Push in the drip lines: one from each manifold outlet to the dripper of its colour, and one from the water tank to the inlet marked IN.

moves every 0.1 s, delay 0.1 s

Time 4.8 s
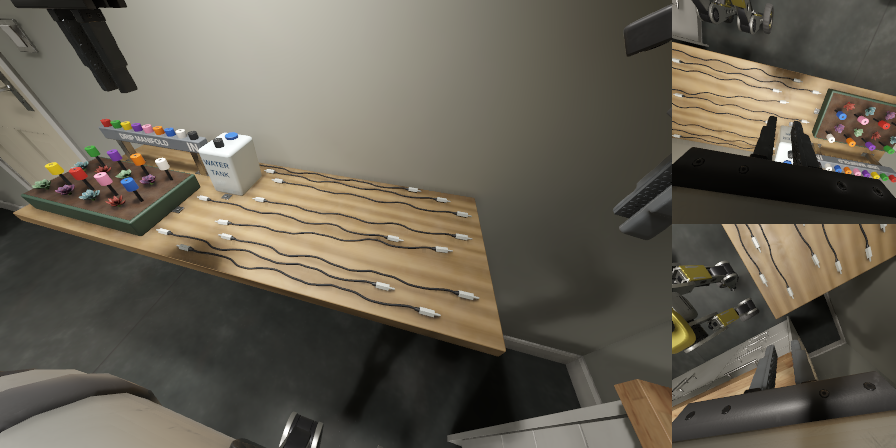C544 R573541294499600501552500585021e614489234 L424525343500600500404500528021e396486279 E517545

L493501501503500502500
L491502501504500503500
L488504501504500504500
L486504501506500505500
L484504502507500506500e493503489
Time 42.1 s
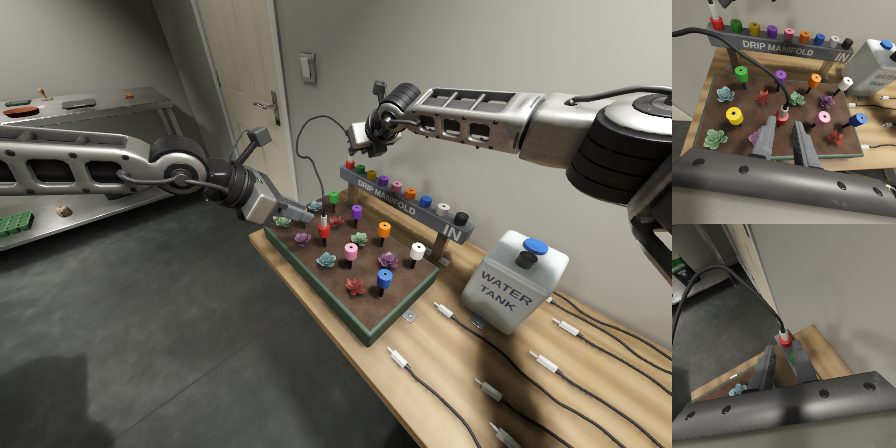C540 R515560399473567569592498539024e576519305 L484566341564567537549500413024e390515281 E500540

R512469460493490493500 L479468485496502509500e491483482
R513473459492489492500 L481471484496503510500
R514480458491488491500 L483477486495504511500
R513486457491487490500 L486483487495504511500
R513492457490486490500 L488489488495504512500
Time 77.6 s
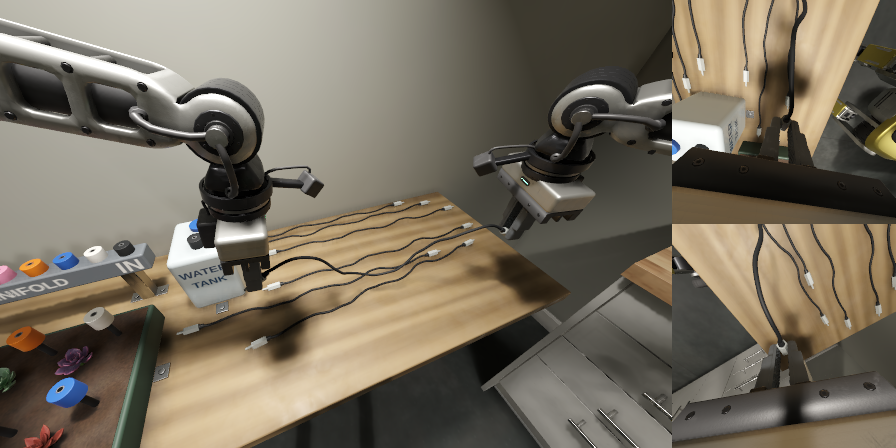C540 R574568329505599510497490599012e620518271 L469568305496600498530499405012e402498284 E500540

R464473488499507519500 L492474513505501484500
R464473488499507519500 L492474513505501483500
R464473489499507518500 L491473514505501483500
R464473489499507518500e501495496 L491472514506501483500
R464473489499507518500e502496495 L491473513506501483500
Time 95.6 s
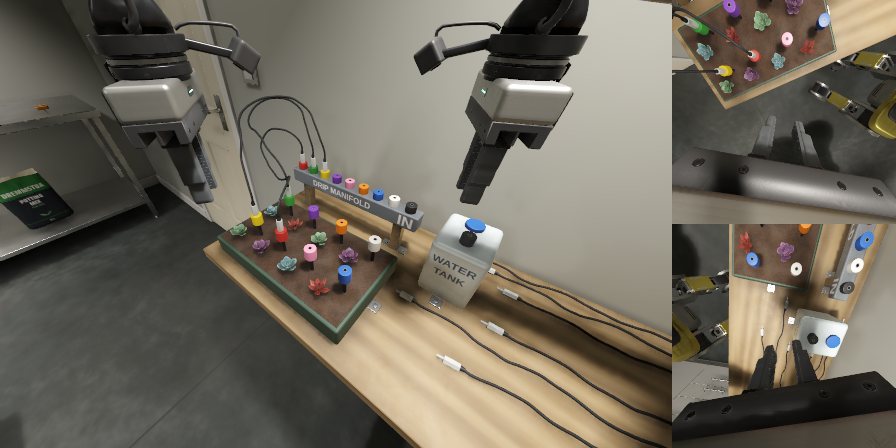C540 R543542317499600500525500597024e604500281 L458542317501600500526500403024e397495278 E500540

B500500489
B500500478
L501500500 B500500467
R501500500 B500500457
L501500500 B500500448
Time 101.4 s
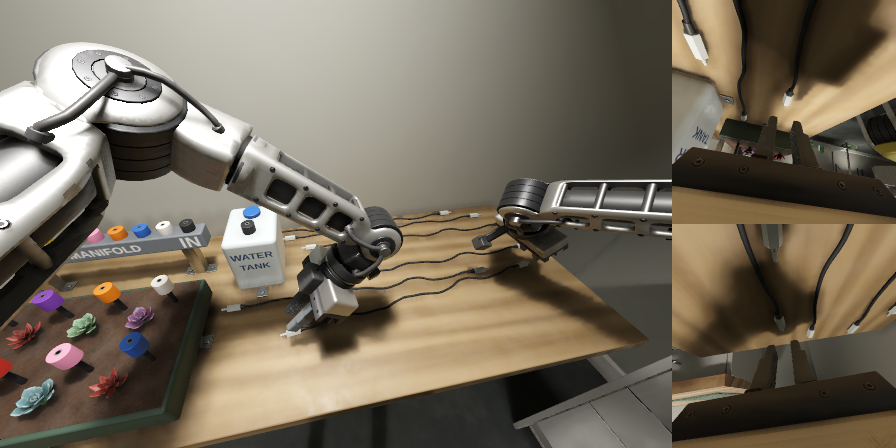C540 R612599344561577519471500596020e615527280 L480599303438577481529500404020e455516306 E500540

R499519500500503500500 L499519501500499500500
R500517500500502500500 L500517500
R500514500 L500514500
R500511500 L500510500
R500507500 L500507500
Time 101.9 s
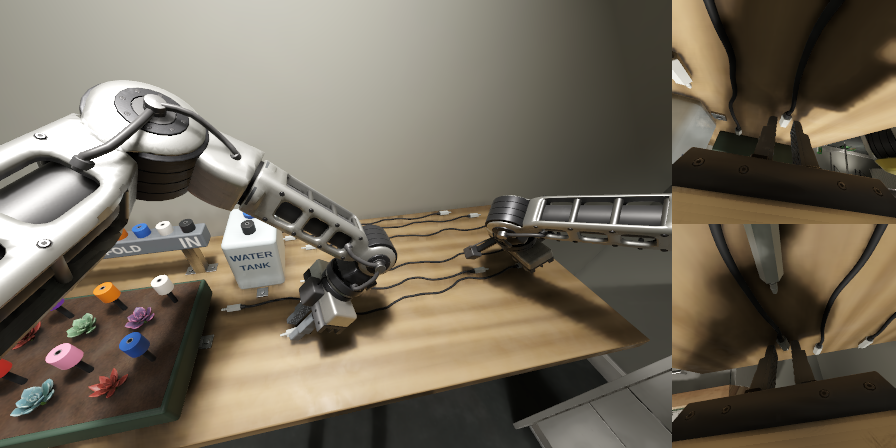C540 R611607344562576517474500597020e613530282 L480607303438576481530500405020e456521307 E500540

R500504500 L500504500
hold
hold
R500502500500500500480 L500502500500500500480
hold
hold
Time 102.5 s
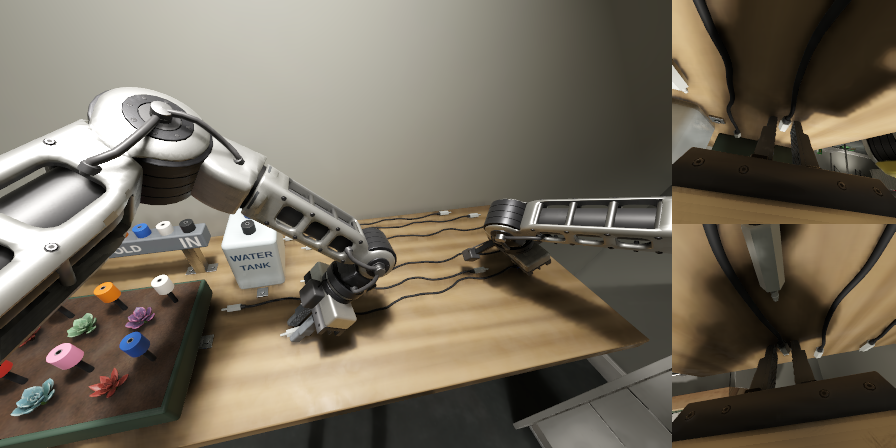C540 R612608344563576517474500597012e613531283 L480608304438576481530500405012e457523307 E500540

hold
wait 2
R499498500 L500498501
R498493500 L502493501
R496484499 L504483501
R494476498500501501500 L505476501500500499500e499482497
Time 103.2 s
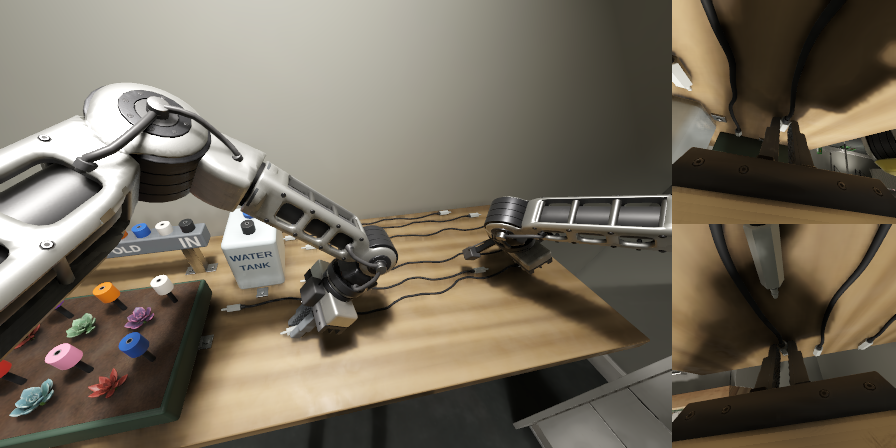C540 R611605344562576517474500597012e613529282 L481605304438577481530500405012e456520307 E500540

R490471497500502503500 L503472503501500497500
R486470496499502507500 L500470504502500494500
R481471493499504511500 L495471504503500490500
R478472491500505514500 L491472504503500486500
R475472490500506517500 L489473504504500484500
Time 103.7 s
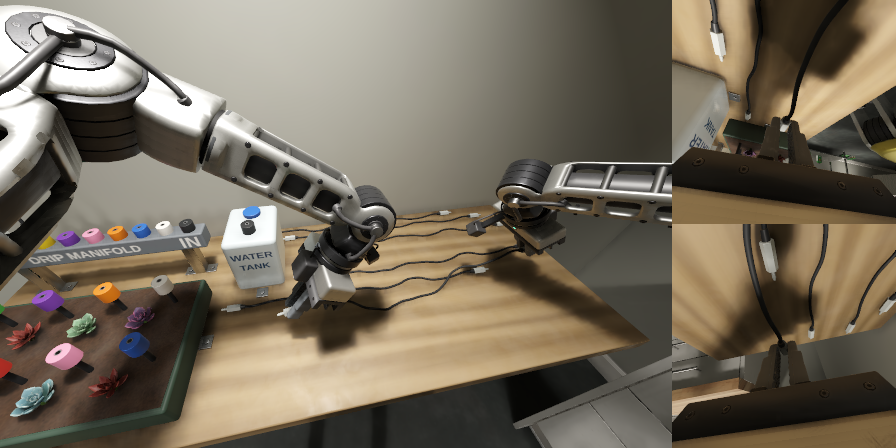C540 R603591341553584514479497598012e615525279 L480591305448584484530500404012e449510305 E500540

R474473490500507518500 L488473505505500483500
R471473489500507518500e505491490 L489473505505500483500
R469474488500506518500e503490492 L489473506505501483500
R466474487500506518500 L489474507505501483500
R463474487500507518500 L490474507504500483500
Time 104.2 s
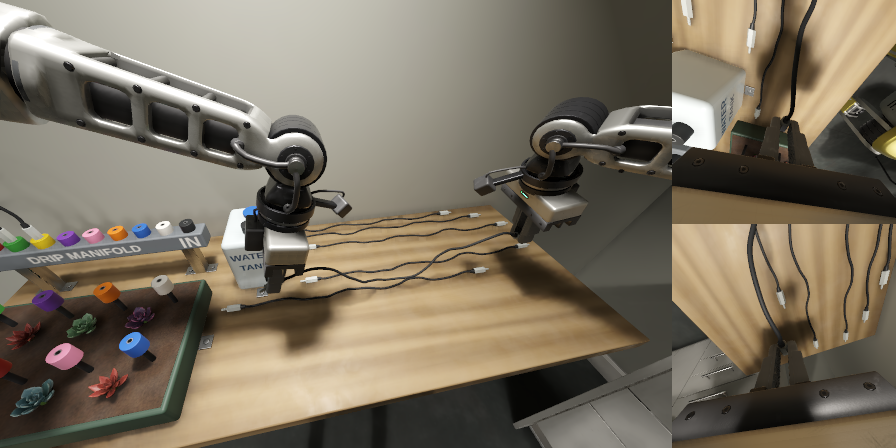C540 R588577335524596510492492599012e618520273 L474577308477597493528500404012e423500297 E500540

R461475487499506518500 L490474507504500483500
R462474487499506519500 L490474508505500483500
R462474486500506519500 L490474508505501483500
R461473486500507518500 L490473507505501483500e465507472
R461473487500507518500 L490473508505500483500
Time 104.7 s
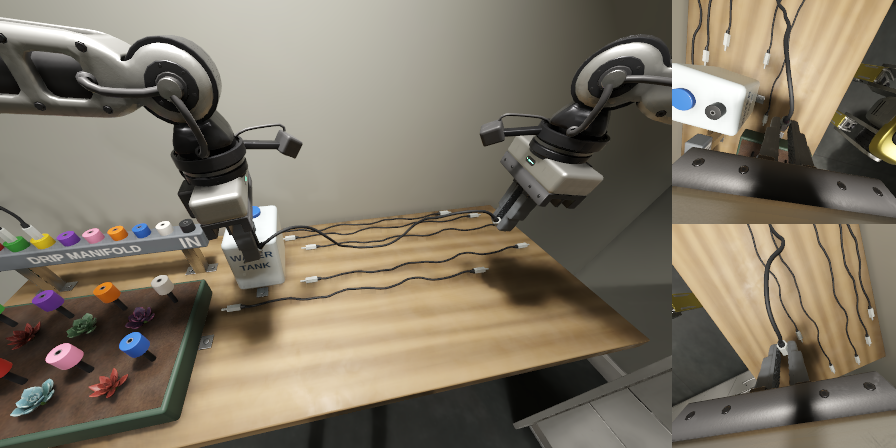C540 R566561327489599509508492599012e620518270 L468561312512599503527499404012e396502281 E500540

R461473487500506519500 L490473508505500483500
R462473487500506519500e502495494 L490473508505501483500
R462473488500506518500 L490472507505501483500
R465474488500506517500 L490474506504500484500
R469477489500505515500 L491477506504500486500
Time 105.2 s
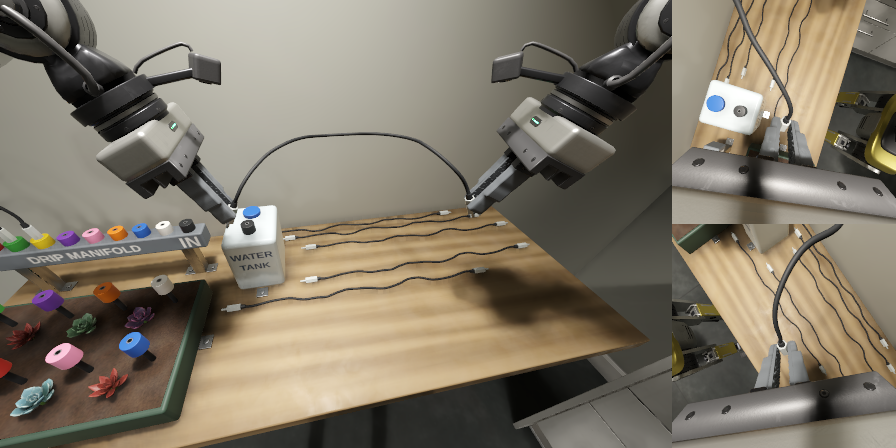C540 R545546320459590512522497598012e621516268 L463546316542590511527500404012e383510268 E500540

R478483493500504511500 L494483505503500490500
R486490496500502507500 L497490503501500494500
R494496498 L499496502
R499499499500500501500 L500499501
hold
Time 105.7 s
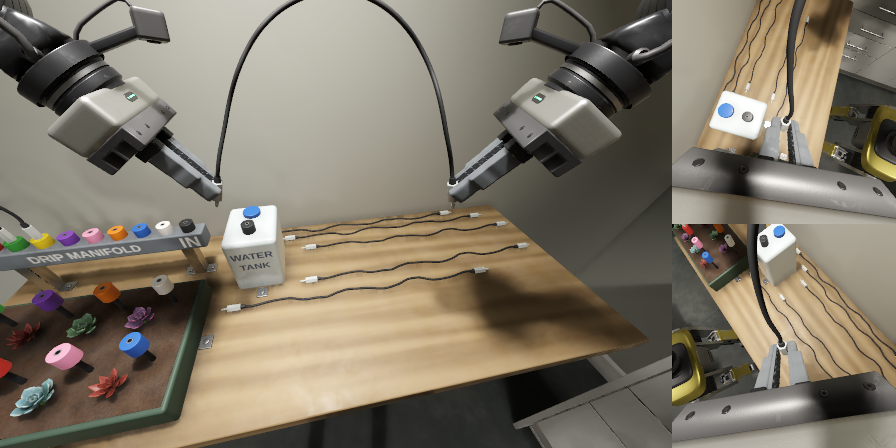C540 R539541318449585513525500597012e621515267 L461541318551585513526499404012e380512265 E500540

L500500500501500500500
hold
L500500500500500500500
hold
hold
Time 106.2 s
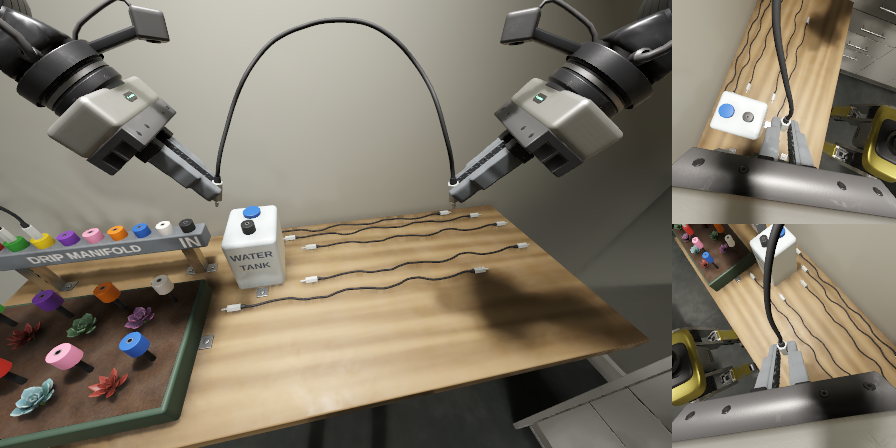C540 R539541318449585514525500597012e621516267 L461541318551585514526500404012e380512265 E500540

B500500501
B500500508
B500500518
B500500530
R499500501 L499500499 B500500542
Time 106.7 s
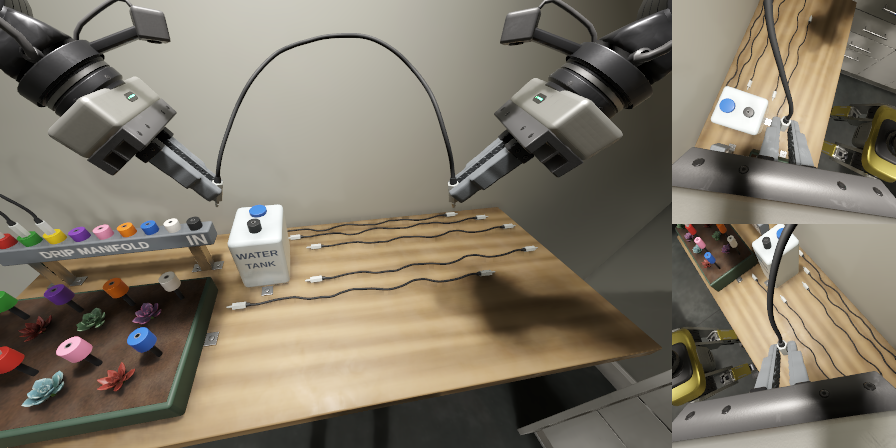C540 R539541318449585513525500597012e621516267 L461541318551585514526500404012e380512265 E500540

B500500552
R499500500 L499500500 B500500560
L499500500 B500500567
R499499500 B500500573
B500500577
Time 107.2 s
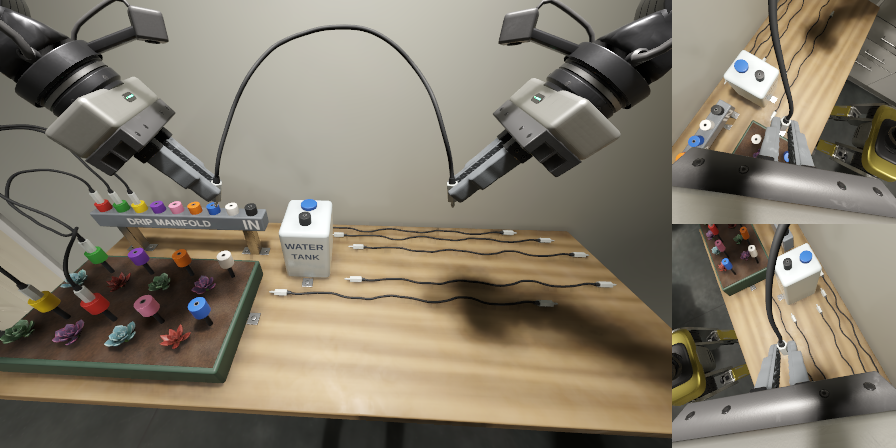C540 R538541318449585513525500597012e620515268 L461541317551585514527500404012e380513264 E500540

B500500579
B500500579
B500500577
B500500574
B500500569
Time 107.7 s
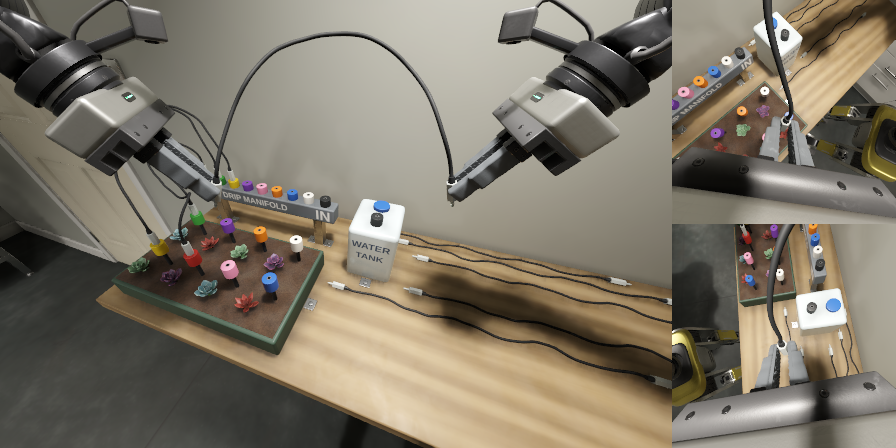C540 R538541318449585513525500597012e620515268 L461541317551585514526500404012e380513264 E500540

B500500562
B500500554
B500500545
B500500534
R501500499 L501500500 B500500523
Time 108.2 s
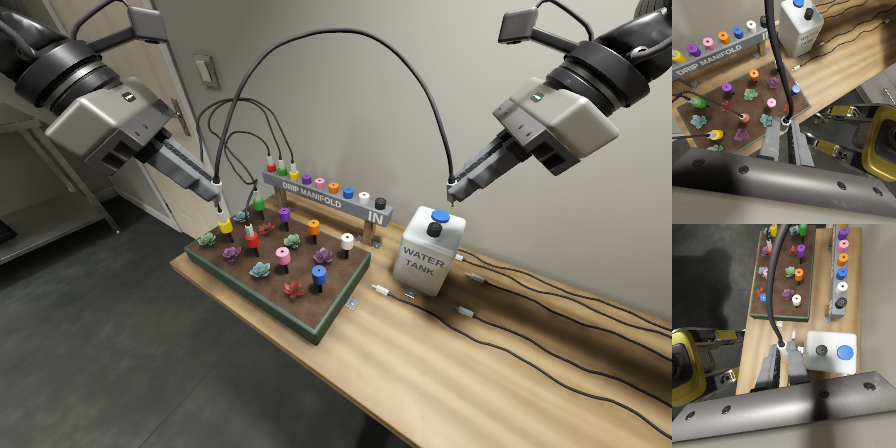C540 R538541318449585513525500597012e620515268 L461541317551585514526500404012e380513264 E500540

B500500511
R502500500
R501500500 L501500501
hold
L500500500
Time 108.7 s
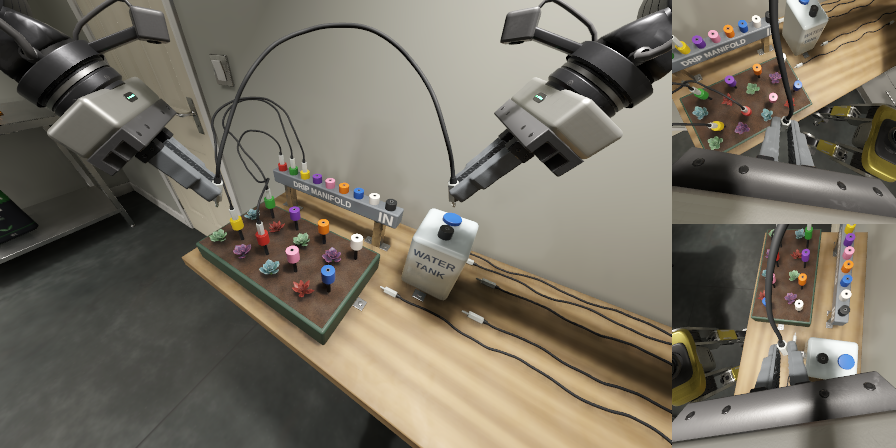C540 R539541318449585514525500597012e621516267 L461541318551585514526500404012e380512265 E500540

hold
hold
hold
R498501503 L501501502500498500500
R496501507500501501500 L502502504501495499500
R492503513501502502500 L505505507502491499500
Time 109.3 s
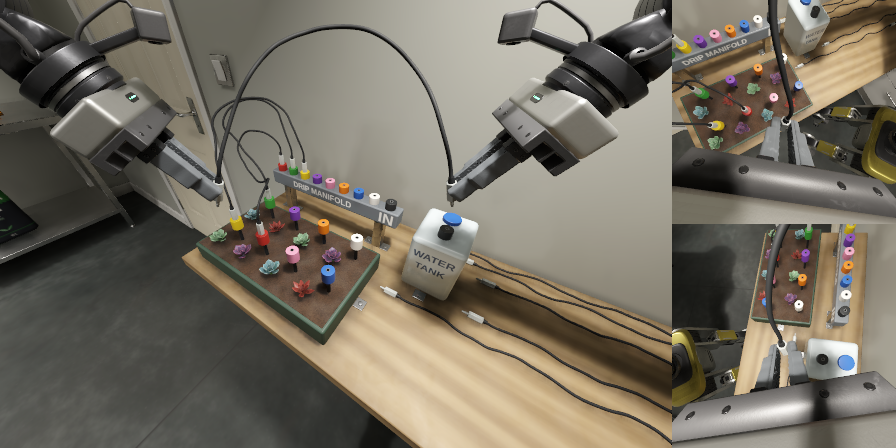C540 R538541319449585514526500597012e620515268 L462542318551585516530500404012e380512265 E500540

R488505518502503503500 L506506510503486499500
R485506523502504503500 L508507513503483498500
R483505526502505503500 L508508515504482498500
R483505526502505503500 L507509515504482498500
R483506526502504504500 L508509514504481498500
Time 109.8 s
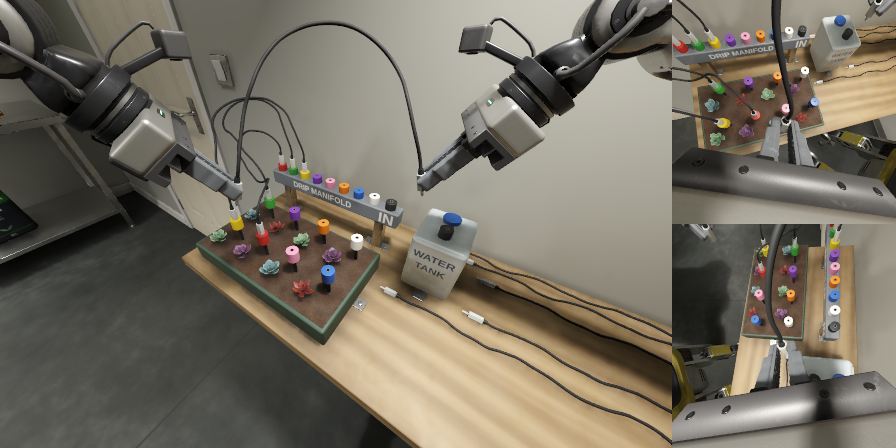C540 R530544331445581520533499594012e615515276 L465546325546582535557504418012e381511266 E500540

R484506526502504504500 L508509514504481498500
R484506526502504504500 L507508515504481497500e509489508
R483505526502504504500 L507508514504481497500e512488511
R483505526502505504500 L507508513504481498500
R483506526502505503500e485498515 L507508514504481498500
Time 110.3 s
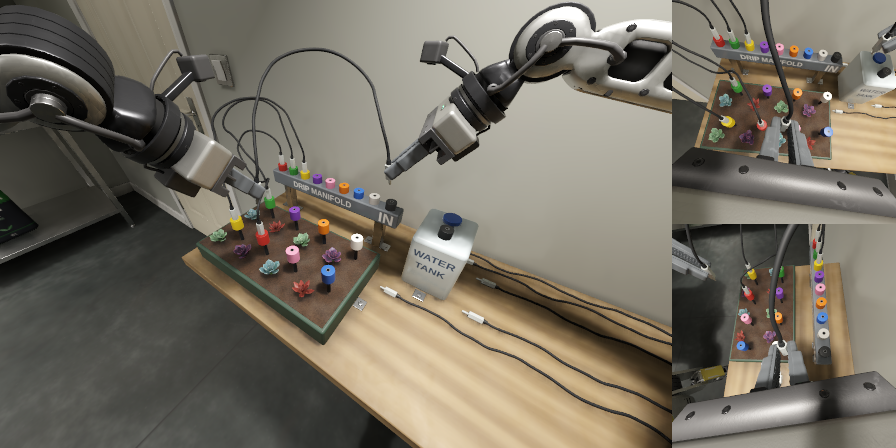C540 R522547344442577526539499592012e610516283 L469550332534577554579506440012e385507270 E500540

R484506526502504503500e484499515 L506509514503480498500
R484505526502504504500e484502515 L506509514503480497500
R484506526502504504500e484502514 L506508514504481497500
R484506526502505504500e483502514 L506508513504481498500
R483505526502505503500e482503514 L506509512504481498500
